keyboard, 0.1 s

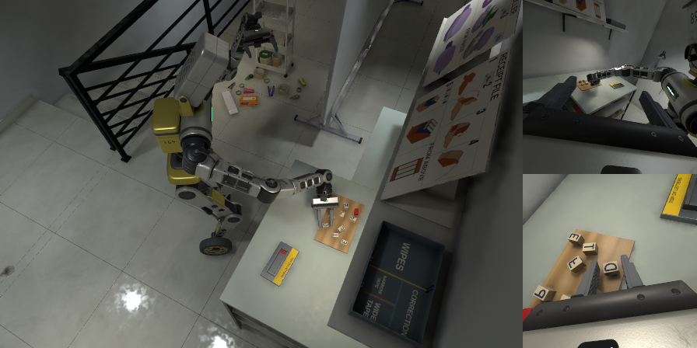R 233 1404 601, 5 62 -79, -100 0 -6, 38. L -26 1008 1243, 29 7 -95, -96 -1 -29, 110. Base. Camera 1439, -3 85 52, 100 3 0

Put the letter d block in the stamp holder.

R> x38
